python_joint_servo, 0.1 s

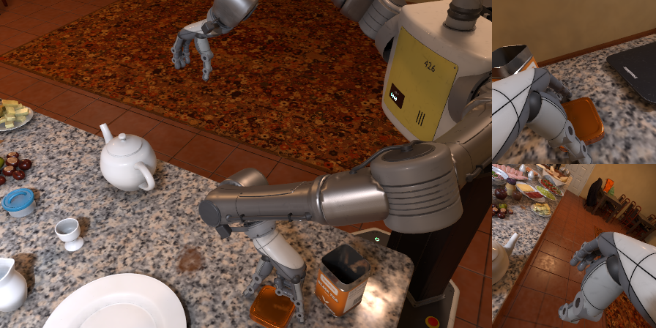R joints 109 62 -88 102 -106 100 -66, 625 -226 249, 14 -1 -99, 56 -82 9, 69, tips 12 8 134, 25 94 135, 7 94 135, -11 94 132. L joints 93 51 -109 85 -90 99 14, 589 329 18, 26 28 -92, 74 -67 1, 70, tips 9 7 134, 17 -110 135, 7 -47 80, -11 -43 71. Torso joints 706. Camera 758 734 764, -21 -73 -66, -96 28 -1
right.servo_j([1.898, 1.078, -1.531, 1.772, -1.844, 1.748, -1.145])
right.gripper.move(0.069)
right.move_thumb(0.012, 0.008, 0.134)
right.move_index(0.025, 0.094, 0.135)
right.move_middle(0.007, 0.094, 0.135)
right.move_ring(-0.011, 0.094, 0.132)
left.servo_j([1.615, 0.891, -1.897, 1.490, -1.571, 1.733, 0.250])
left.gripper.move(0.070)
left.move_thumb(0.009, 0.007, 0.134)
left.move_index(0.017, -0.110, 0.135)
left.move_middle(0.007, -0.047, 0.080)
left.move_ring(-0.011, -0.043, 0.071)
torso.move(0.706)

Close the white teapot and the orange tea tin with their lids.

right.gripper.move(0.070)
right.move_thumb(0.011, 0.007, 0.134)
right.move_ring(-0.011, 0.095, 0.132)
left.gripper.move(0.066)
left.move_thumb(0.009, 0.006, 0.133)
left.move_index(0.016, -0.106, 0.135)
